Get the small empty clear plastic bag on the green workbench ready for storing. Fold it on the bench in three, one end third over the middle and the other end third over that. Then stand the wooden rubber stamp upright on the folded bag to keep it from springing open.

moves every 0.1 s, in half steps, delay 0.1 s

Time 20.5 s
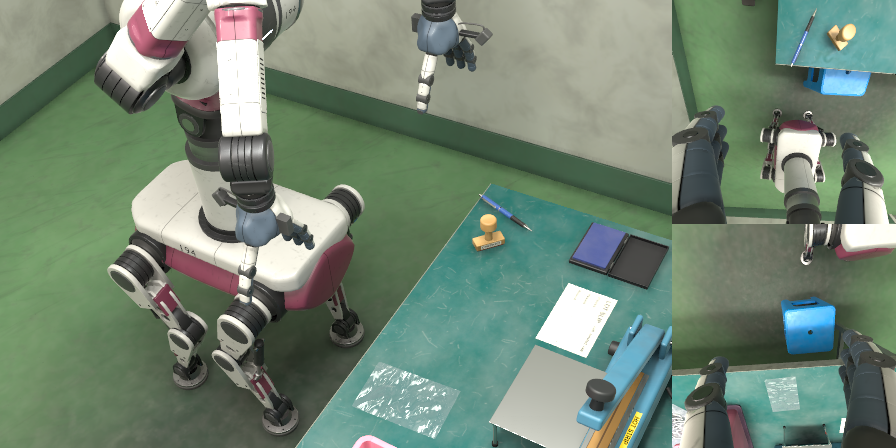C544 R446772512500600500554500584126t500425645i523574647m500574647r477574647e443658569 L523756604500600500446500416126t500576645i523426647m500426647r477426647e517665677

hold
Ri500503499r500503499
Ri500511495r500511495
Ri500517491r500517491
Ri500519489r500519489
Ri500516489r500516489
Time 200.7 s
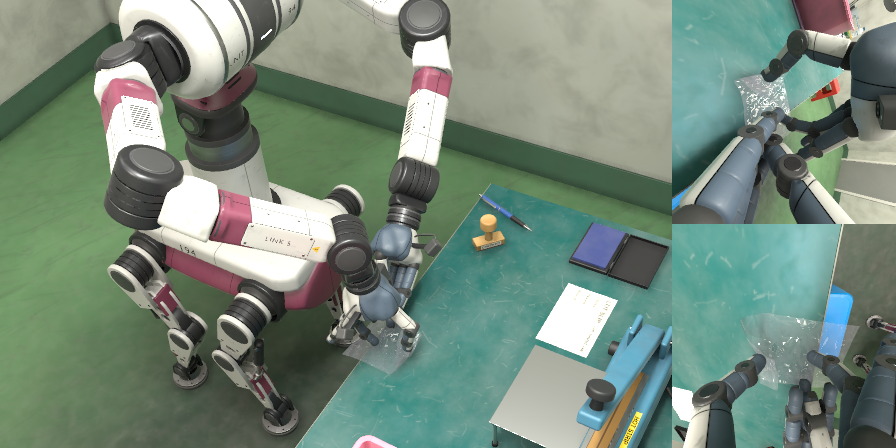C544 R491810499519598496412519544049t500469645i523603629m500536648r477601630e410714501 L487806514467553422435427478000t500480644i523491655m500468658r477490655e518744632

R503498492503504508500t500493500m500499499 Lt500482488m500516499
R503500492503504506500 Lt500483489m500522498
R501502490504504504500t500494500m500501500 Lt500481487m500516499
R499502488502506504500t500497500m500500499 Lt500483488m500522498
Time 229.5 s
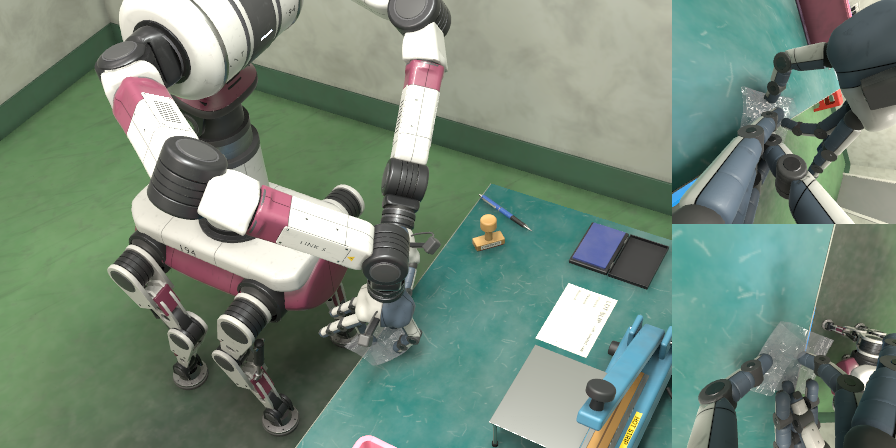C544 R489811500492599508407490535028t500478645i523603629m500523647r477601631e424716506 L488806513475553419437428472000t500480643i523491655m500468658r477490655e516732626

Rt500491502 L502506498t500482488m500515499
R502506498 Lt500483489m500522498
Lt500482488m500515499
Lt500483489m500522498
Lt500482488m500515499
Lt500483489m500522498
Lt500482488m500515499
Lt500483489m500522498
Lt500482488m500515499
Lt500483489m500522498
Lt500482488m500515499
Lt500483489m500522498
Lt500482488m500515499
Lt500483489m500522498
Lt500482488m500515499
Lt500483489m500522498
Lt500482488m500515499
Rt500494501 Lt500483489m500522498
Lt500482488m500515499
Lt500483489m500522498e502512504
Lt500482488m500515499
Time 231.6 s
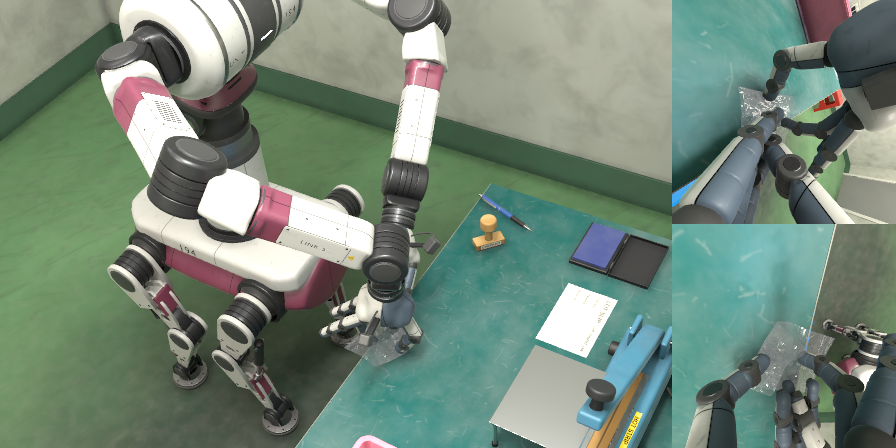C544 R489811500492599508407490534031t500475645i523603629m500523647r477601630e424716506 L488806513475553419437428472000t500480643i523491655m500468658r477490655e516732626

Lt500483489m500522498
Lt500482488m500516499e502512504
R502506498t500495501 L502506498500498500500t500483489m500522498e500510504
R504506496e502512500 L504506498500496500500t500482488m500515499e500508502
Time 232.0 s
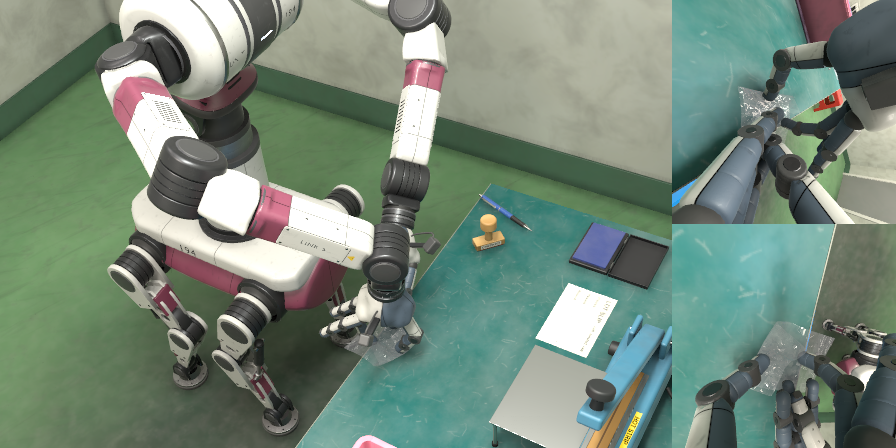C544 R489811500492599508407490534031t500475645i523603629m500523647r477601630e424716506 L488806513476553419437428472000t500480643i523491655m500468658r477490655e516733626

R506506497 L504506496500494500500t500483489m500522498e500506500
R506506497t500495502 L504506496502494500500t500482488m500516499
Rt500495502 L504506496502494500500t500483489m500522498
R506506499 L504506496500494500500t500482488m500516499
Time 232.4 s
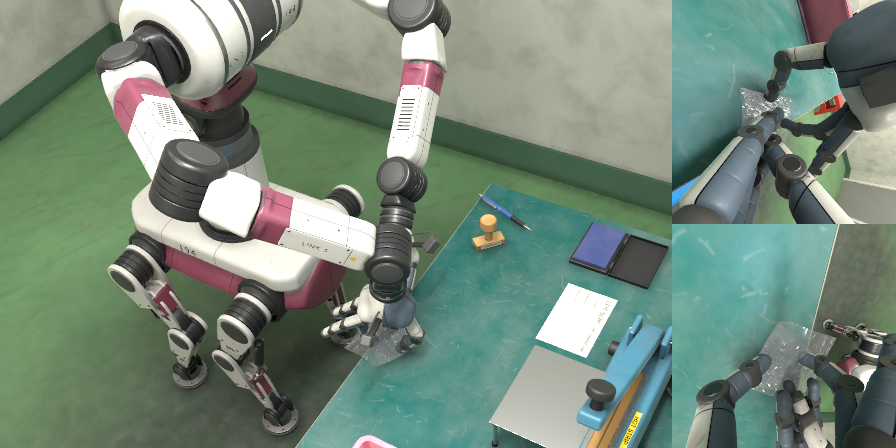C544 R489812500492599508407490534029t500477644i523603629m500523647r477601630e424718506 L488806512479553418438428469000t500480643i523491655m500468658r477490655e516732626

R508506499 L504506496500494500500t500483489m500524497
R508506497t500493502 L504506496500494500500t500482488m500518498
R508506497 L504506496500494500500t500483489m500524497
R508506499 L504506496t500481487m500517499
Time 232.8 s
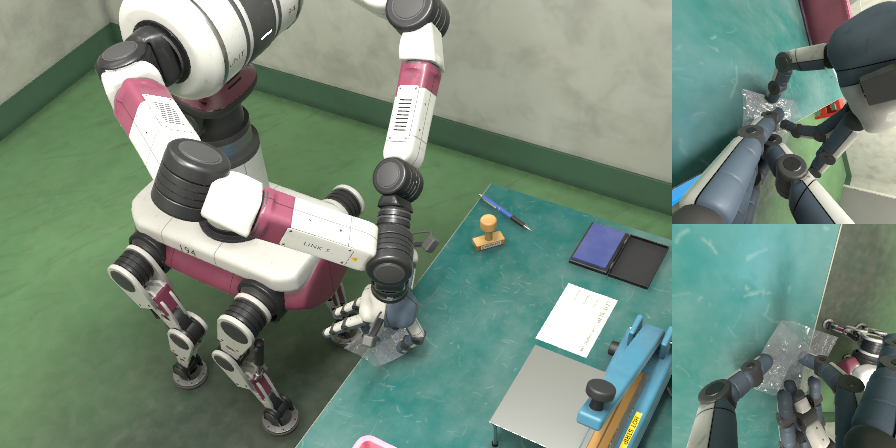C544 R490811500492599508407490535029t500477644i523603629m500524647r477601630e425718506 L489806512482553417439428467000t500480644i523491655m500468658r477490655e515732625

R508506499t500492502 L504506496500494500500t500483489m500522498
R508506499m500498500 L504506496500494500500t500481487m500516499
R510506499t500491502m500497499 L504506496500494500500t500483489m500524497
R510506497m500496499 L506506497500494500500t500482487m500519498
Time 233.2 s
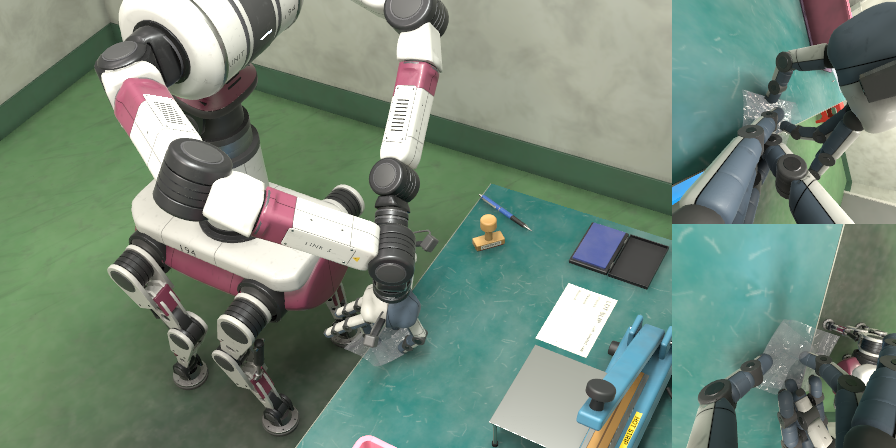C544 R491811500492599508407489535030t500478644i523603629m500525647r477601630e426718507 L489806512485553417441428465000t500480643i523491655m500468658r477490655e514731624

R510506497t500490502 L506506497500494500500t500483489m500525497
R512506499t500489503m500494499 L504506496500494500500t500481487m500517498
Rt500488503m500493499 Lt500482488m500521498
R510504499t500487503m500492499 Lt500481487m500517499
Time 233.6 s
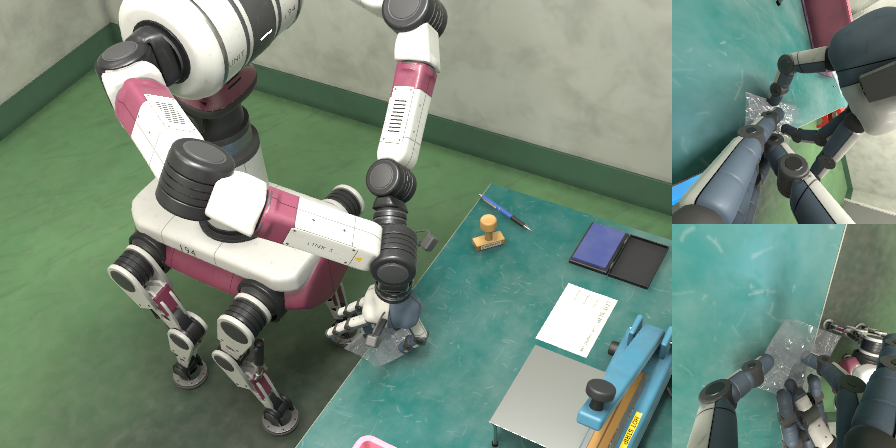C544 R491812499491599508407489534030t500479644i523603629m500527647r477601630e427718507 L489806511489553416442428462000t500482644i523491655m500469658r477490655e514730623

Rt500486503m500491498 Lt500482488m500520498
Rm500490498 Lt500481487m500516499
Rt500486503m500489498 Lt500483488m500523497
Lt500482488m500526497
Rt500485503m500488497 Lt500484489m500529496
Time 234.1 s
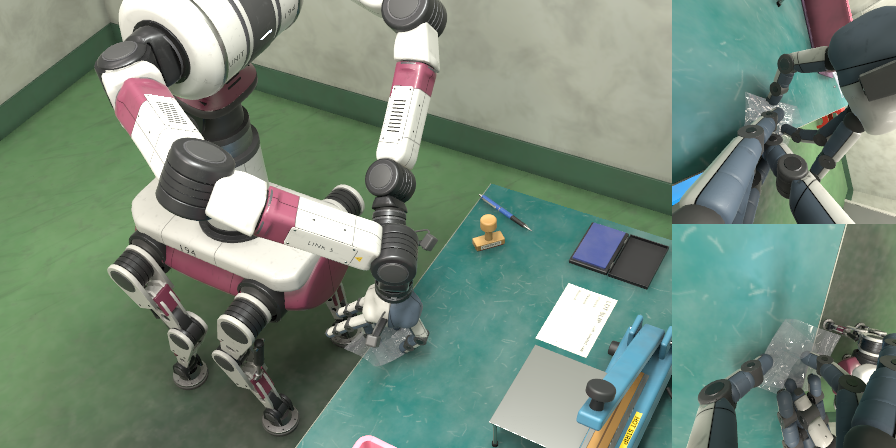C544 R491811499491599508407489535031t500478644i523603629m500527647r477601630e427718507 L489806511489553416442428462000t500479643i523491655m500468658r477490655e513730623

Rm500488497 Lt500483488m500531495
Rt500485503m500487497 Lm500534494
Rt500485503 Lt500485490m500537493
Rt500484503m500486496 Lt500484489
Lt500486490m500541491
Rm500486496 Lt500485490m500542491
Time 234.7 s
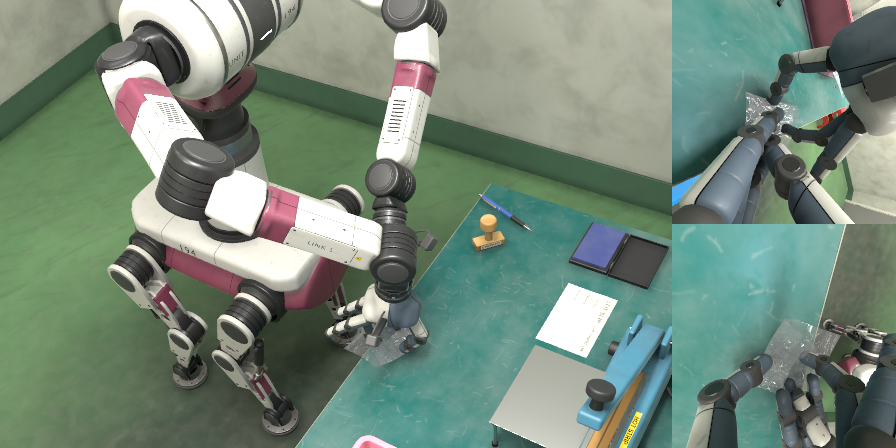C544 R491811500491599508407489534031t500477644i523603629m500526647r477601630e427718507 L490806511489553416442428462000t500478643i523491655m500469658r477490655e513730623

Rt500484503m500486496 Lt500483488m500546488
Rm500485496 Lt500484489
Lt500483488m500526496
R508506499t500484503 Lt500484489m500520498
R506506499m500485495 Lt500483488m500520498
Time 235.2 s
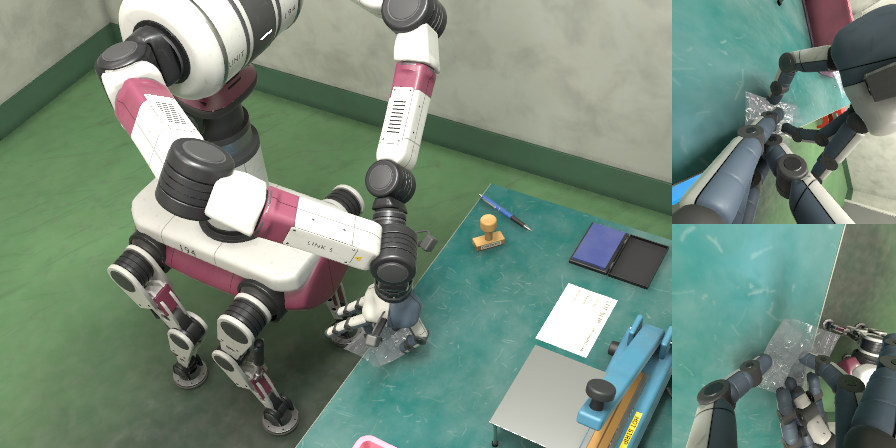C544 R491811500491599508407489534030t500477644i523603629m500525647r477601630e426718507 L489806511489553416442428462000t500479643i523491655m500470658r477490655e513730623

R502506498t500490502m500484495 Lt500484489m500523498
R502506498 Lt500483488m500525497
R502506498t500493502 L502506500t500484489m500527496
R502506498 Lt500483488m500523497
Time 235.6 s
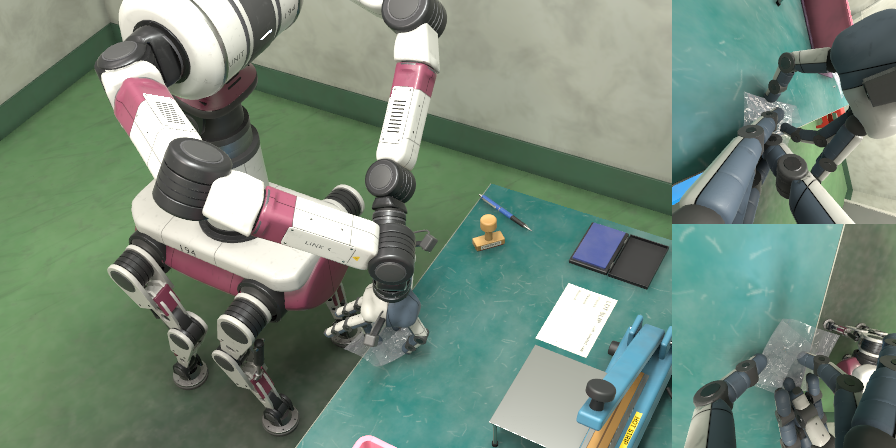C544 R491811500492599508407490534034t500471645i523603629m500523647r477601630e426718507 L489806511489553416442428463000t500479643i523491655m500469658r477490655e513730623

Rt500495501 L502504500502500502500t500484489m500523497
Rt500497501 Lt500483488m500524497
Rt500498501 Lt500485489m500528496
Rt500499501m500488496 Lt500485490m500530496
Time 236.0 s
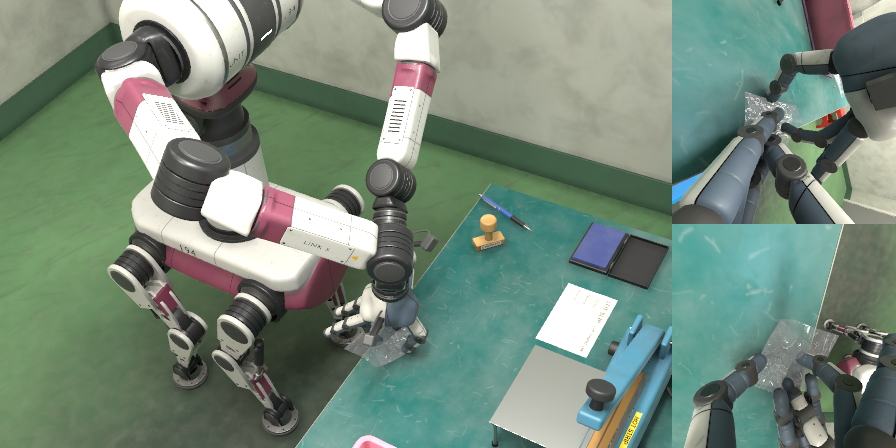C544 R491811500492599508407490534034t500471646i523603629m500522646r477601630e425717506 L489806511488553416443427462000t500478643i523491655m500469658r477490655e513730623

Rt500500501 Lt500484488m500533495
Rt500501500m500489495 L500504500t500483488m500535494
Rt500502500m500489496 Lt500484489m500531495
Rt500502500 L500504500m500524497
Rt500502500 Lt500483488m500522498
Rt500504499m500493498r500501499 Lt500485489m500523497
Rt500507498i500496503m500492498r500499501 Lt500483488m500525497
Rt500509497i500494505m500490497r500495504 Lt500484489m500522498
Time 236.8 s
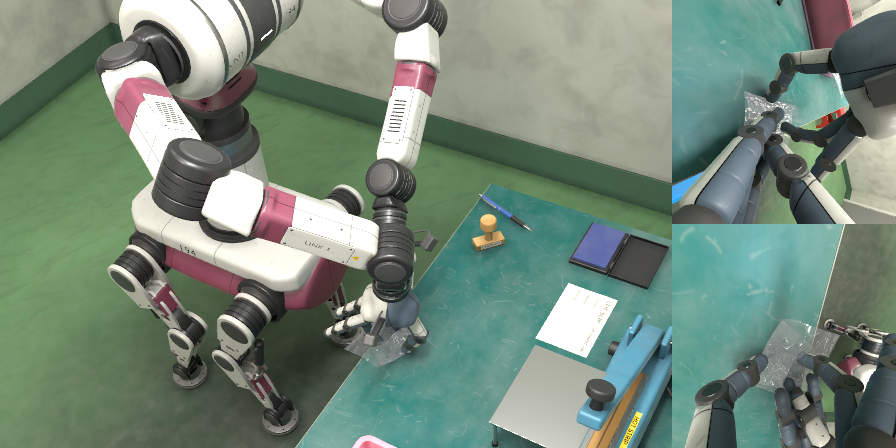C544 R491811500492599508407490534033t500472646i523603629m500522646r477601631e425718506 L489806511488553416443427462000t500479643i523491655m500469658r477490655e513730623

Rt500509497i500494505m500489497r500493506 Lt500482488m500522497
Ri500494505r500493505 Lt500484489m500525497
Ri500494505r500494505 Lt500483488m500523497
Ri500493505r500493505 Lt500484489
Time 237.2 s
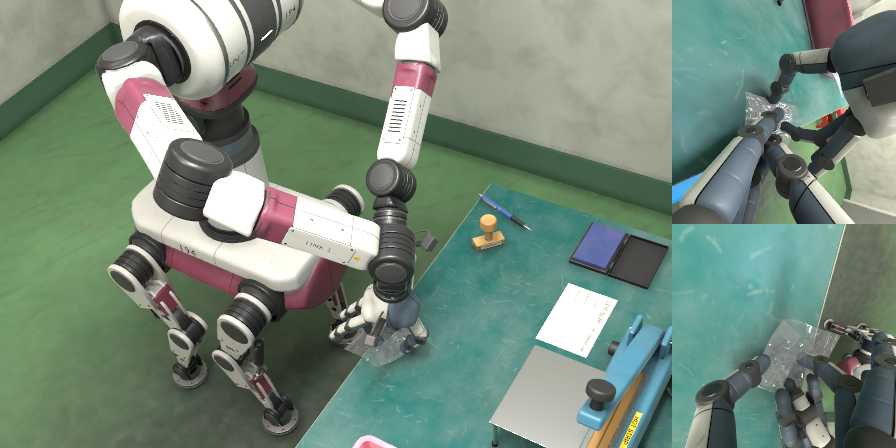C544 R491811500492599508407490535029t500475644i523595635m500522646r477593637e426718507 L490806511488553416443427462000t500479643i523491655m500469658r477490655e513730623

Ri500493504r500493504 Lt500483488m500528496
Rt500506499i500493504r500496502 Lt500485489m500530496
Ri500493504m500491498r500497502 Lt500484489m500532495
Ri500493504r500495503
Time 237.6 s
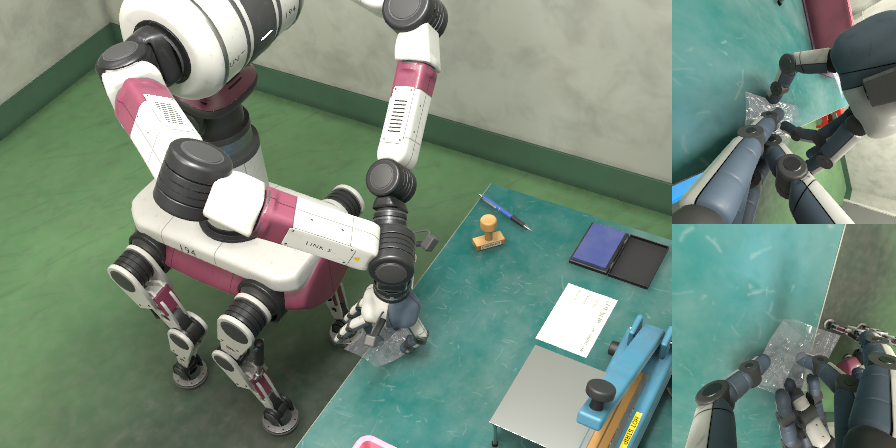C544 R491811500492599508407490535028t500475644i523587641m500521646r477586641e426718507 L490806511488553416443427462000t500479643i523491655m500469658r477490655e513730623

Ri500494503m500492498r500496502 Lt500484489m500524497
Rt500505499m500493499r500499500 Lt500483488m500522498
Rt500504499i500500499m500495499 Lt500485489m500521498
Rt500503500i500505498m500497500 Lt500483488
